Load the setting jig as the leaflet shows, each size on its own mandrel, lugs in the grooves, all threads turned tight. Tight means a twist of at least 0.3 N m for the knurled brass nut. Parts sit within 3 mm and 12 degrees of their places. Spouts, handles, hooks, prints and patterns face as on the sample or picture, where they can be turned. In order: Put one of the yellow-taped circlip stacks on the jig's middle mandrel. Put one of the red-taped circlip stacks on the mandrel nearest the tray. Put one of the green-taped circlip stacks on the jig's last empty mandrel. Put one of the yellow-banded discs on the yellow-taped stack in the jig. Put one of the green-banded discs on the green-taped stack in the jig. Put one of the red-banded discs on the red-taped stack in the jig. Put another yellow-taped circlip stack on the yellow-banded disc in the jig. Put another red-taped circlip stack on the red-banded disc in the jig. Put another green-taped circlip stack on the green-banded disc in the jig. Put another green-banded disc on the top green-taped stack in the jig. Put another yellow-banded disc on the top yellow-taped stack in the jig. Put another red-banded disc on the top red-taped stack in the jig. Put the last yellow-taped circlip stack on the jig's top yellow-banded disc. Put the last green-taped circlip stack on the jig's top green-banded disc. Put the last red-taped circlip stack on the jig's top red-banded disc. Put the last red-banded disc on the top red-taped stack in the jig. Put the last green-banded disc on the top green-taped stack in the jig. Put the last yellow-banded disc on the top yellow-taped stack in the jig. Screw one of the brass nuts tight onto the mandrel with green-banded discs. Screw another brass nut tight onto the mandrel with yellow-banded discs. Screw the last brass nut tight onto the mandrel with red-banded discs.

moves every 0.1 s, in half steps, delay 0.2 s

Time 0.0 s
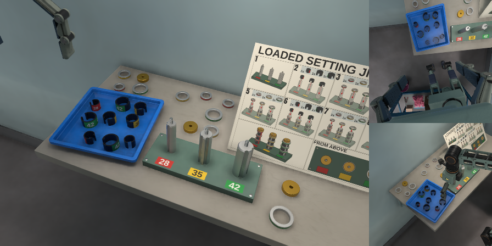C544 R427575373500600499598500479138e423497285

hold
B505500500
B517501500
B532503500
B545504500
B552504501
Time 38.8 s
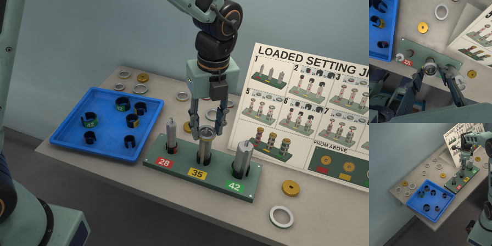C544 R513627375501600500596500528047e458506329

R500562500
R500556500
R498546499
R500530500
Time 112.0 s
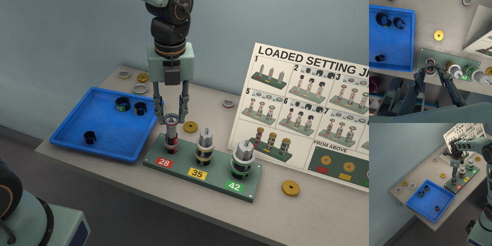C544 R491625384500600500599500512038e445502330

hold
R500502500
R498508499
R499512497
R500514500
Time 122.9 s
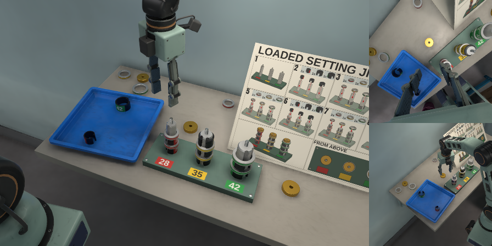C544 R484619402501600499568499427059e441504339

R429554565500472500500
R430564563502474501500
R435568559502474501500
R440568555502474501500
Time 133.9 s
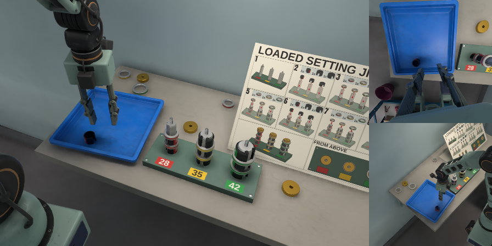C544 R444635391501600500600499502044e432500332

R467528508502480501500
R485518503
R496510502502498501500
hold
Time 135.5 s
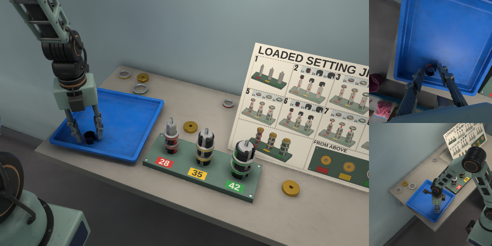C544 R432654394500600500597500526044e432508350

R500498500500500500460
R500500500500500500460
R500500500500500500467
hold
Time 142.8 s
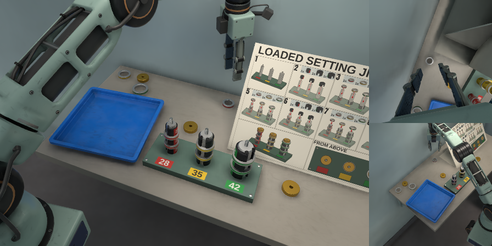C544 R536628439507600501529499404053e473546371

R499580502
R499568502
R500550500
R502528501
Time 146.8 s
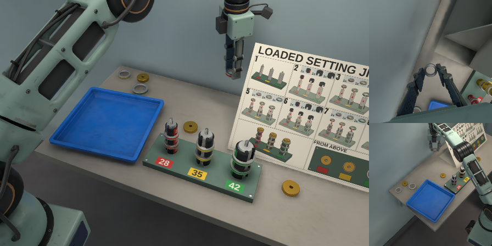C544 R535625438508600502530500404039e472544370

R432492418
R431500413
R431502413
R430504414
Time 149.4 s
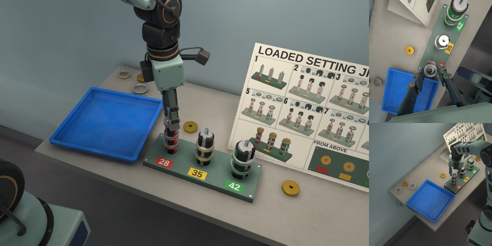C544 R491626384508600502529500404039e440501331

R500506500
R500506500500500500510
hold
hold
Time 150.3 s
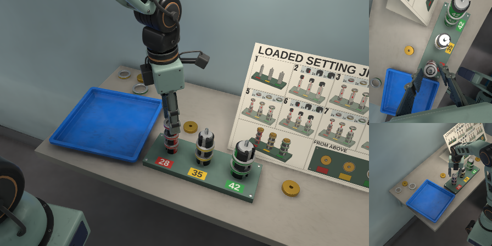C544 R491628384508600502529500404049e441501332

R495464509
R490460522500496500500
R480472549499494502500
R470490571499490502500
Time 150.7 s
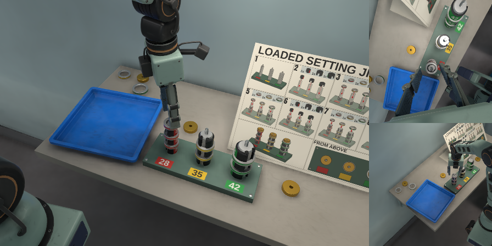C544 R491622386508600502530500405063e439501329

R463500590498488503500
R458500598500486504500
R458504603501484503500
R457510600499484502500e514528559
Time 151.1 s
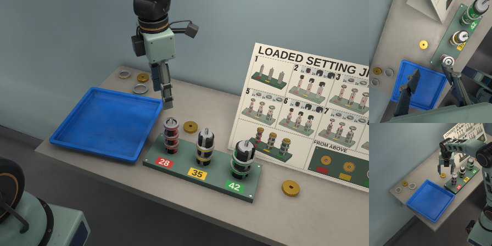C544 R485619399506600501536499407068e439502335

R458524598499486502500e514536566
R463542594501488503500
R464556585501488503500
R466564582501488503500
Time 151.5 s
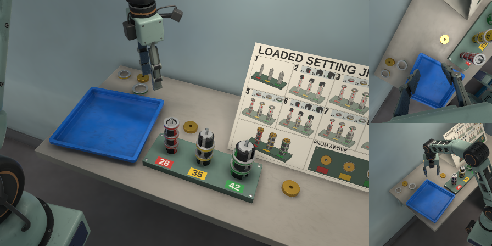C544 R475623424504600500548499412068e442509350

R466570582501488503500
R467572580501488503500
R469568577502488501500
R472564572502490501500
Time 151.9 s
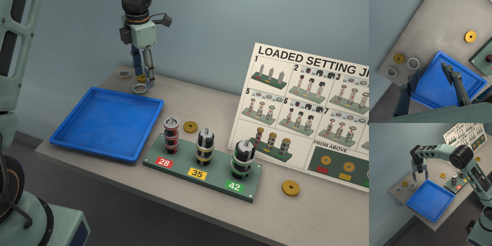C544 R468635440501600500555499416068e443522366

R479548555502492501500
R486532536502494501500
R494518518
R500512504
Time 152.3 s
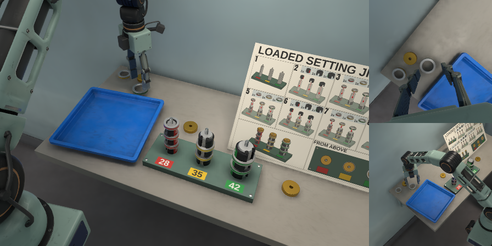C544 R461650455500600499561499421068e443537379

hold
hold
hold
R500500500
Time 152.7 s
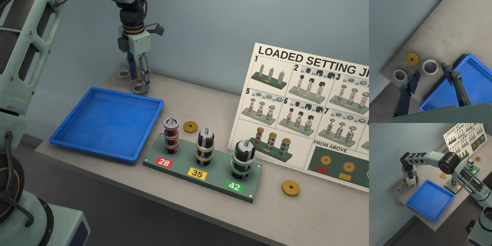C544 R461652456500600500562500421068e443539381

R500502500
R500510500
R500518500
R500524500
R500524500
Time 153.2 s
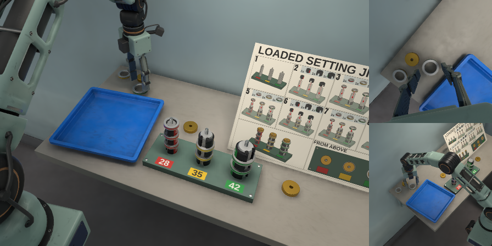C544 R461653456500600500562500421068e443540381

R500518500
R500510500
R500504500
hold
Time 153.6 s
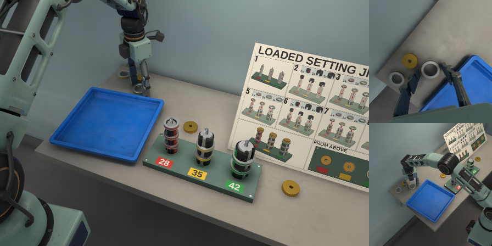C544 R461658456500600500562500421068e444542382

R500500500500500500460
R500500500500500500460
R500500500500500500460
R500500500500500500460
R500500500500500500490
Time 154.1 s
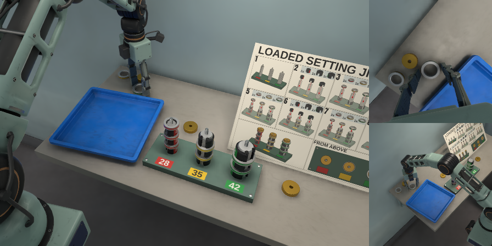C544 R461658456500600500562500421061e444542382

R500500500500500500490
R500500500500500500490
hold
hold
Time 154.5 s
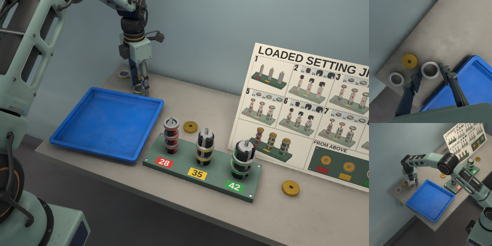C544 R461658456500600500562500421054e444542382

hold
R501488498
R506472494
R516448481
R528428468
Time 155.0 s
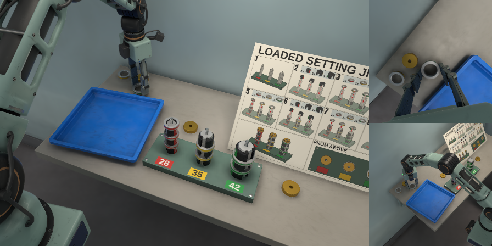C544 R461656456500600500562500421054e444542382

R539418453
R545418443
R550420439
R551424437
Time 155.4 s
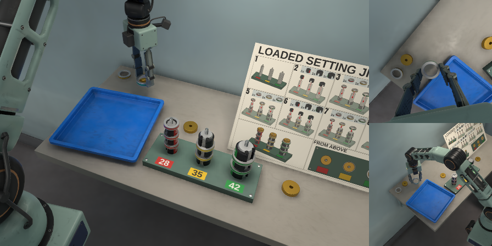C544 R468641448500600500562500421054e445531374

R555428435
R557438431
R563454425
R567472421
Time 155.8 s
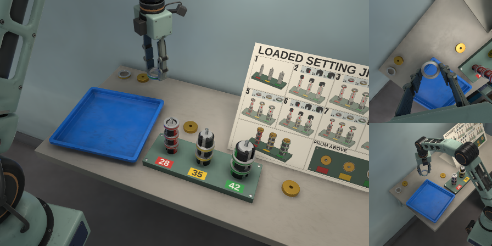C544 R478626436500600501562501421054e447519361

R569486418
R569496418
R570500416
R571500414
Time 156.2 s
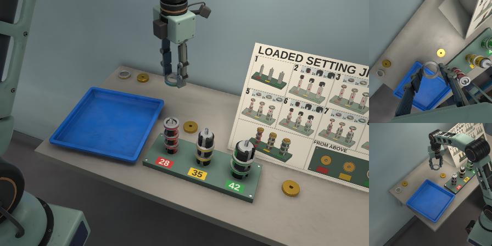C544 R494619417500600500562501422054e451512350

R570498416
R569500418
R570500416
R570498416498500499500
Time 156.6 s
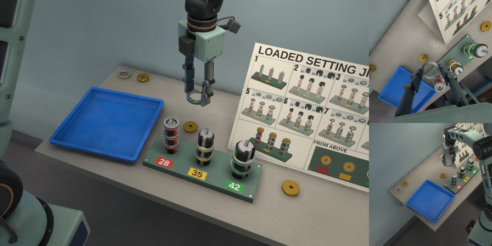C544 R509619399500600501562501422054e455509342

R569498415
R568500417
R564500424
R557500434
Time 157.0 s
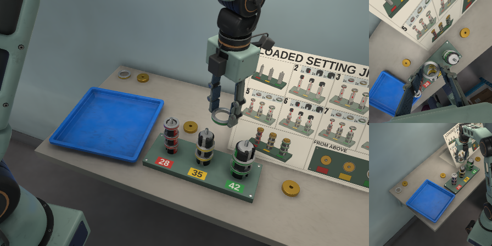C544 R525619380500600500562500422054e459509336

R543502451
R524508470
R510518487
R502524497
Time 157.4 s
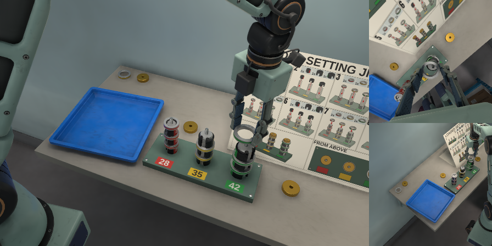C544 R536620368500600500562501422054e465510332

R500520500
R502514501
R499508502
R499504502
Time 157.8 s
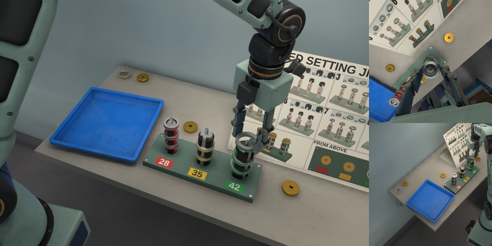C544 R537624367500600500562500421054e467511333

hold
R500500500
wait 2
R500502500
R500506500
R500508500
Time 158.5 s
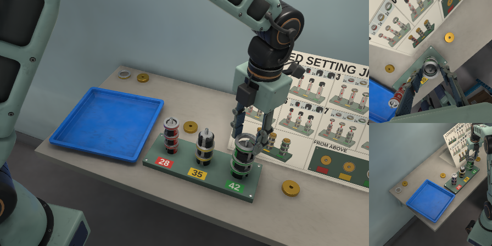C544 R536625367500600500562500422054e467511333

R500508500
R500506500
R500506500
R500506500
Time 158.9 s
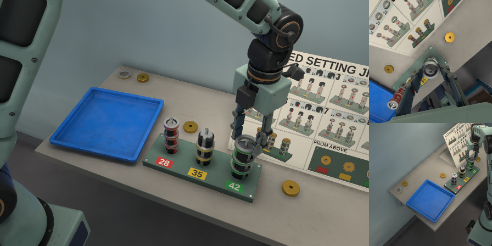C544 R537627367500600500562500422054e468512333

R500506500500500500511
hold
hold
hold
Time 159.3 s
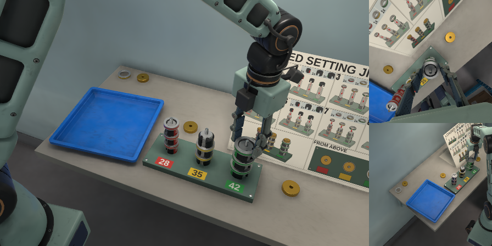C544 R537628367500600500562500421054e468512334

hold
hold
R498488499
R497476501500500500495
R492464509
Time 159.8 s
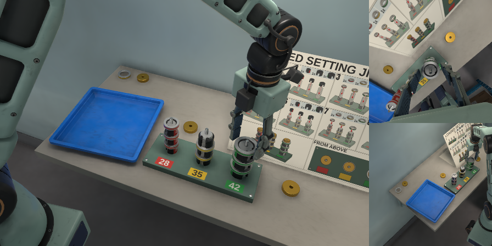C544 R537628367500600500562500421065e468512334

R482460522500498500500
R467470541500496500500
R452486558501496498500
R439498571501494498500
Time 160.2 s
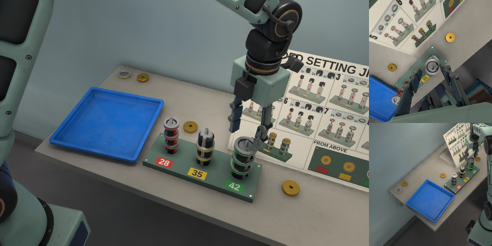C544 R535621369500600500562500422060e465510333

R435500578501494498500
R433500581500494500500
R431502582500494500500
R432502580503494499500
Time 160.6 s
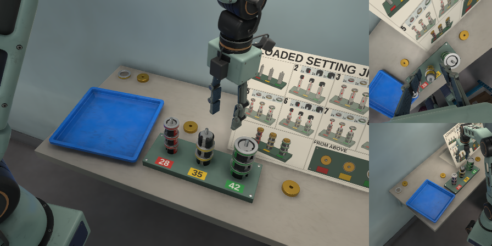C544 R524619381501600501565500424060e458508336

R432500580503492499500
R433500581503492499500
R433500581503494499500
R433500581502494501500
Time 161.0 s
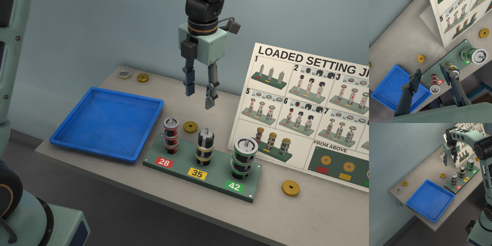C544 R507620401502600501569499428060e453508341

R433498581502492501500
R432500583503492499500
R431500582501494498500e489518535
R432500580501494498500
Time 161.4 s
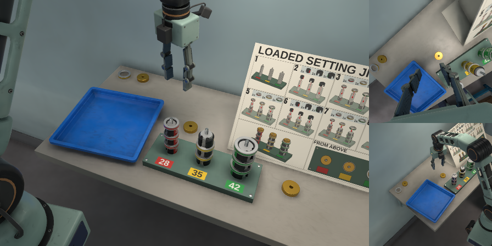C544 R493620419502600502573500432060e450511349

R434502580503494499500
R432506580503494499500
R434512580503492499500
R436528576503492499500
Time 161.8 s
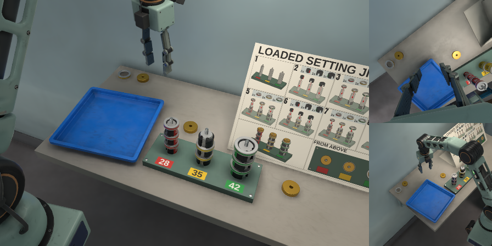C544 R478620437503600503576499435060e447516358

R437544575503494499500
R442556570503494499500
R447562566503494499500
R448568565503494499500
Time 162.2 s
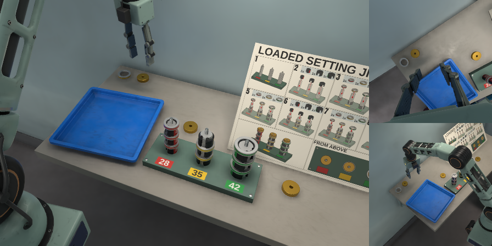C544 R463626453504600504579499439060e443525370

R449568563503496499500
R447566562503496499500
R453560556503494499500
R466544542
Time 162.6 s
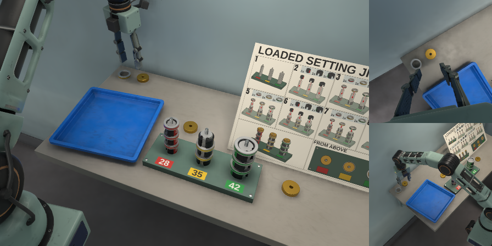C544 R452640467504600505581499442060e438539382

R479528527504498500500
R490516513
R498510503
R500506500500500500500
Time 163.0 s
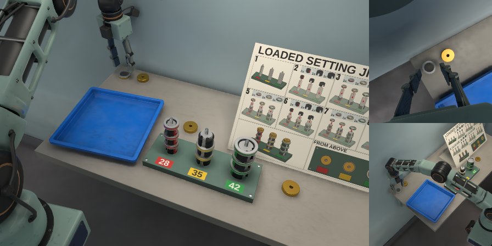C544 R444650477505600506583499444060e435552389

hold
hold
hold
R502508501
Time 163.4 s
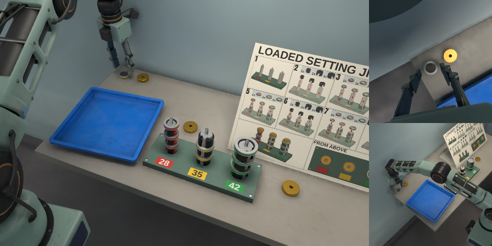C544 R443652477505600506583500444060e434553389

R502518501
R500524500
R500524500
R500518500
R500512500
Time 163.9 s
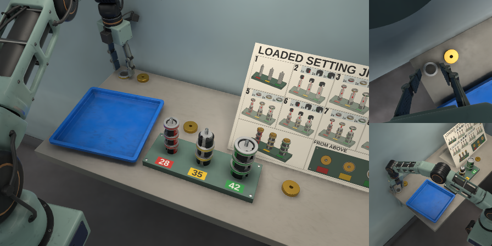C544 R444654477505600506583500444060e435554390

hold
hold
hold
R500500500500500500460
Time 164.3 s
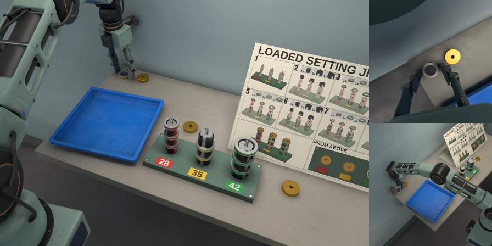C544 R444658477505600506583500444060e435556390

R500500500500500500460
R500500500500500500460
R500500500500500500460
R500500500500500500490
